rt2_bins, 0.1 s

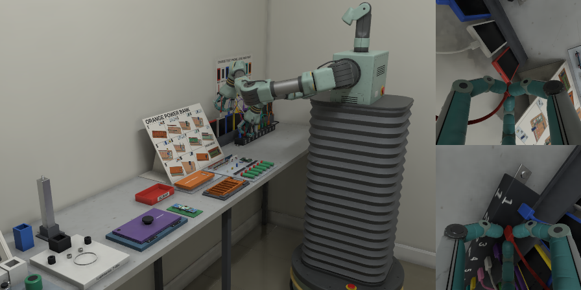R 645 -82 48, 41 0 -91, 91 0 41, 18, tips 0 -18 133, 14 8 132, -15 8 132. L 671 123 218, 41 -1 -91, -91 1 -41, 7, tips 0 9 131, 11 -5 133, -12 -6 133. Base. Camera -471 1923 679, 52 -80 -29, -84 -54 0

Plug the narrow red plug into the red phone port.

0 128 128 129 128 128 128 214 128 127 128 130 129 128 126 129 128 128 128 128 128 128 128 243 128 128 128 128 128 128 128 128 128 128 128 128
